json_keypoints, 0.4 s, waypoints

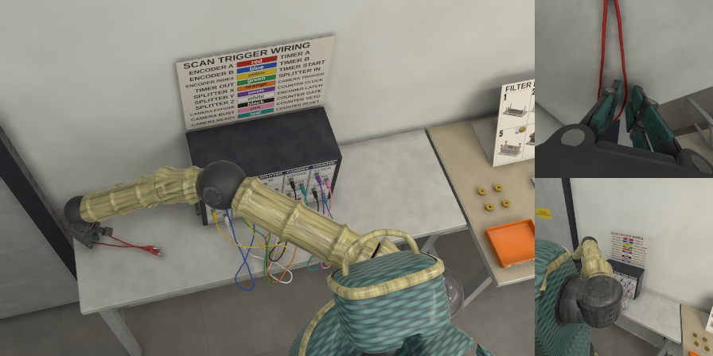R 898 237 26, 16 5 -99, -32 95 0, 18. Base. Camera 11 340 1729, 36 -34 -87, -65 -76 3
{"arm": {"points": [878.7, 231.5, 144.1, 903.9, 219.1, 25.9, 891.8, 255.4, 25.7]}, "base": [0.0, 0.0, 0.000]}

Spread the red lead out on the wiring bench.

{"arm": {"points": [879.1, 231.7, 170.5, 904.6, 219.2, 52.3, 892.5, 255.6, 52.1]}}
